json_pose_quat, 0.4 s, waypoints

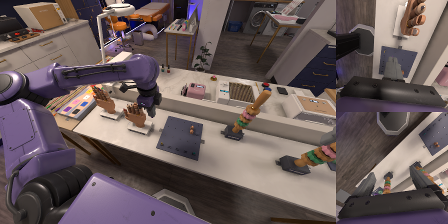R 320 -300 395, 0 0 -100, 50 87 0, 94. L 403 202 224, 0 -1 -100, 100 4 0, 0. Base. Camera 123 26 617, 61 22 -76, 34 -94 0
{"right": {"position": [0.320, -0.300, 0.395], "rotation": [0.000, 0.259, 0.966, 0.001], "gripper": 0.094}, "left": {"position": [0.403, 0.202, 0.224], "rotation": [0.004, 0.692, 0.722, -0.001], "gripper": 0.000}, "base": [0.000, 0.000, 0.000]}

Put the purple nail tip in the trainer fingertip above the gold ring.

{"right": {"position": [0.320, -0.299, 0.395]}, "left": {"position": [0.433, 0.296, 0.262], "rotation": [0.001, 0.692, 0.722, -0.001]}}
